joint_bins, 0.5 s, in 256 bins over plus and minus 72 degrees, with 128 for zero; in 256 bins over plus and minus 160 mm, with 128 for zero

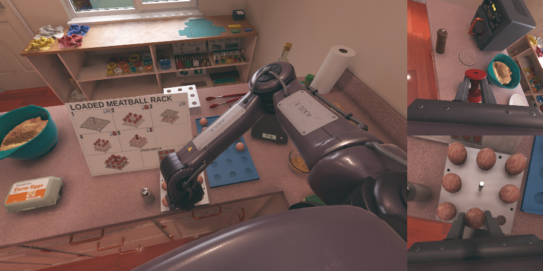R joints 81 19 -119 116 -66 -38 3, 348 -50 44, 30 1 -95, 4 -100 0, 38. L joints 118 97 -102 121 -77 -34 -8, 481 506 346, 61 42 -67, 77 -51 38, 21. Torso joints 903. Base. Head -23 53. Camera 123 -27 692, 55 -24 -80, -40 -92 0

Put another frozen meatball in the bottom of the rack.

126 127 126 125 131 127 125 125 128 128 128 128 128 128 128 22 128 128 128 128 128 128
